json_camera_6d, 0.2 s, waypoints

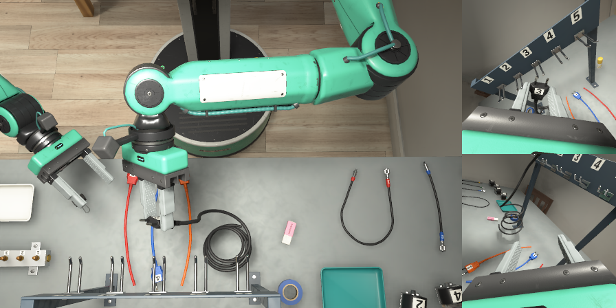R -279 72 833, 69 72 9, -46 54 -70, 71. L -118 103 662, 1 95 30, -73 -20 66, 34. Camera 1112, 1 -27 -96
{"right": {"position": [-0.279, 0.072, 0.833], "rotation": [0.557, -0.442, -0.703, -0.463, 0.537, -0.705], "gripper": 0.071}, "left": {"position": [-0.118, 0.103, 0.662], "rotation": [-0.685, 0.229, -0.692, -0.729, -0.199, 0.655], "gripper": 0.034}}

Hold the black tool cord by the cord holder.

{"right": {"position": [-0.261, 0.079, 0.839], "rotation": [0.446, -0.434, -0.783, -0.551, 0.556, -0.622], "gripper": 0.071}, "left": {"position": [-0.122, 0.101, 0.657], "rotation": [-0.577, 0.220, -0.787, -0.817, -0.146, 0.558], "gripper": 0.000}}
